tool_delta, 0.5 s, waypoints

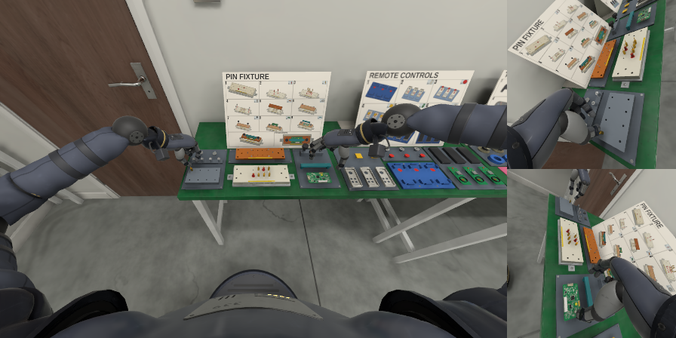R 243 431 373, 0 100 0, -83 0 56, 74, tips 15 2 125, 23 91 125, 7 91 125, -10 40 66, -22 39 59. L -221 468 402, 1 100 1, -70 2 -72, 7, tips 15 -31 124, 16 -62 126, 7 -44 74, -10 -40 66, -22 -40 59. Base. Head 0 52. Camera 1348, 0 79 62, 100 0 0

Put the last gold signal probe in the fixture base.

R500500500500500500499t500500499i499500500m500500500r500500500l500500500 L486514513498501500499t500499500i500500500m500500500r500500500l500500500 B500500500 E499500
